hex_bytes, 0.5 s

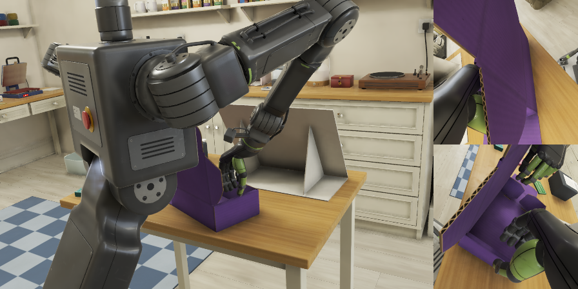R 10 433 1011, -5 100 -7, -65 2 76, 30, tips 15 24 124, 21 69 125, 4 69 125, -13 70 122, -28 72 109. L -160 428 1167, -8 100 -4, -84 -4 53, 26, tips 15 -26 124, 24 -67 125, 6 -67 125, -10 -40 66, -21 -39 60. Base. Camera 1335, -2 29 96, 100 8 0

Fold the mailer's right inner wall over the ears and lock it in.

8107FF7BE90A8FB752AFE800800800800800800800800800800800800800800800800800800800800800BA1800800800800800800800800800800800800800800800800800800
